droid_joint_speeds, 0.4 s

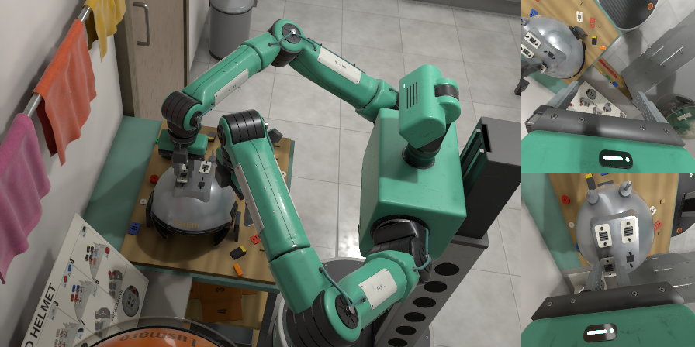R joints 118 2 -104 68 -60 90 -30, 616 76 282, -1 -1 -100, -100 -4 1, 25. L joints 138 48 -101 104 -52 106 -83, 462 240 415, -1 0 -100, -62 79 0, 110. Torso joints 504. Base. Camera 388 966 1350, 3 -66 -75, -98 -15 10

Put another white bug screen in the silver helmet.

[-0.01, 0.01, 0.00, 0.02, 0.00, -0.02, 0.02, 0.80, 0.00, 0.00, 0.00, 0.00, 0.00, 0.00, 0.00, 0.00, 0.000, 0.000, 0.000, 0.000]
